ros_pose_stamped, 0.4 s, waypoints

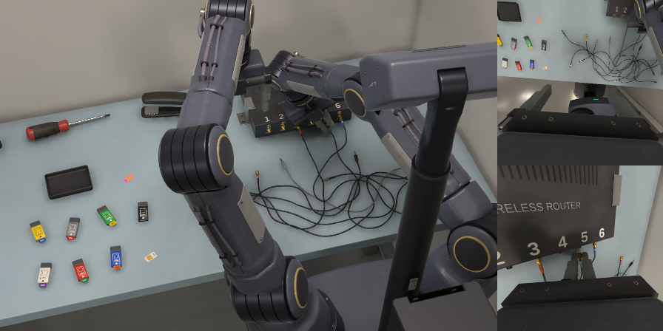R 590 -82 36, -2 -49 -87, 1 -87 49, 8. L 392 184 347, 0 0 -100, 0 -100 0, 110. Camera -687 410 1446, 64 -15 -75, -24 -97 -1
right_pose: {position: {x: 0.5897, y: -0.0819, z: 0.0363}, orientation: {x: 0.968, y: 0.002, z: -0.009, w: 0.251}}
right_gripper: {position: 0.0080}
left_pose: {position: {x: 0.3924, y: 0.1838, z: 0.3469}, orientation: {x: 1.000, y: 0.000, z: -0.001, w: 0.000}}
left_gripper: {position: 0.1100}

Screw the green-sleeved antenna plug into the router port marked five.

right_pose: {position: {x: 0.5957, y: -0.0824, z: 0.0349}, orientation: {x: 0.966, y: -0.002, z: -0.008, w: 0.258}}
right_gripper: {position: 0.0001}
left_pose: {position: {x: 0.3924, y: 0.1838, z: 0.3469}, orientation: {x: 1.000, y: 0.000, z: 0.000, w: 0.000}}
